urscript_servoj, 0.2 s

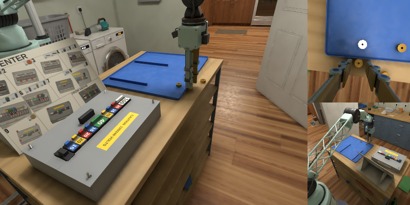R joints -12 67 53 0 61 12, 1052 217 932, 0 0 -100, 0 100 0, 43. Torso joints 220. Base. Camera 1305 -487 1312, -46 69 -55, 86 51 -9
servoj([-0.2091, 1.1655, 0.9214, 0.0017, 1.0593, 0.2085])
rq_move(193)
set_torso([0.220])
set_base([0.000, 0.000, 0.0000])

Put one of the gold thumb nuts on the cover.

servoj([-0.2082, 1.1666, 0.9231, 0.0031, 1.0548, 0.2063])
